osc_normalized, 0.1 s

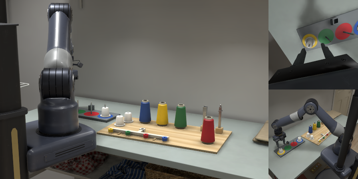R 437 430 102, 0 0 -100, 22 -98 0, 55. Camera -758 -1106 544, 73 65 -21, 67 -74 0

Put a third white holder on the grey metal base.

[0.001, -0.144, 0.033, 0.000, 0.000, 0.000, -0.01]
